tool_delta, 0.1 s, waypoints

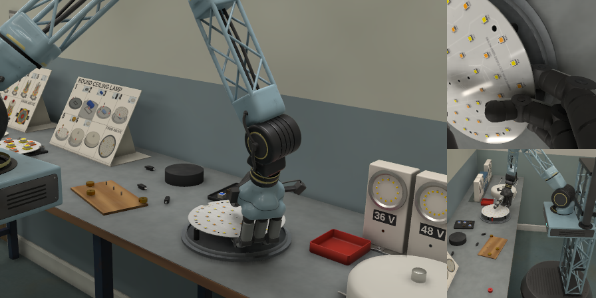R 70 529 1163, -11 92 37, 27 39 -88, 64, tips 0 -113 164, 30 -5 166, 0 -26 134, -30 -5 166. Camera 570, 1 27 96, 100 -2 0

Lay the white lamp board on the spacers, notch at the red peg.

R500502506499500500510t500500500i500490492m500511512r500490492
